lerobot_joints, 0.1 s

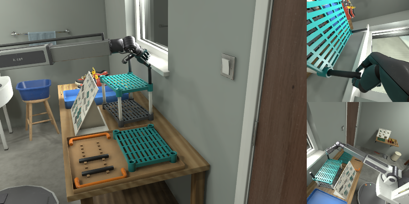R joints 3 94 271 48 -63 -116, 921 79 347, 66 4 -75, 1 100 7, 1, tips 14 33 122, 16 66 123, 7 33 78, -8 29 70, -18 31 63. Torso joints 702. Base. Camera 618 -1507 738, 19 91 -36, 98 -21 -2
{"j1.pos": 3.2, "j2.pos": 94.4, "j3.pos": 271.2, "j4.pos": 48.0, "j5.pos": -62.8, "j6.pos": -115.9, "grip.pos": 1, "thumb_x.pos": 14.0, "thumb_y.pos": 33.0, "thumb_z.pos": 121.9, "index_x.pos": 15.7, "index_y.pos": 65.6, "index_z.pos": 122.7, "middle_x.pos": 7.1, "middle_y.pos": 33.2, "middle_z.pos": 77.5, "ring_x.pos": -7.9, "ring_y.pos": 29.4, "ring_z.pos": 70.1, "little_x.pos": -17.7, "little_y.pos": 31.0, "little_z.pos": 62.8, "t1.pos": 702.1, "forward.pos": 0.0, "left.pos": 0.0, "turn_left.pos": 0.0}

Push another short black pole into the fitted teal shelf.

{"j1.pos": 3.2, "j2.pos": 94.2, "j3.pos": 270.6, "j4.pos": 48.1, "j5.pos": -62.6, "j6.pos": -116.2, "grip.pos": 2, "thumb_x.pos": 14.1, "thumb_y.pos": 32.6, "thumb_z.pos": 121.7, "index_x.pos": 15.7, "index_y.pos": 66.6, "index_z.pos": 122.7, "middle_x.pos": 7.0, "middle_y.pos": 33.1, "middle_z.pos": 77.6, "ring_x.pos": -7.9, "ring_y.pos": 29.4, "ring_z.pos": 71.1, "little_x.pos": -16.5, "little_y.pos": 31.6, "little_z.pos": 63.2, "t1.pos": 702.1, "forward.pos": 0.0, "left.pos": 0.0, "turn_left.pos": 0.0}
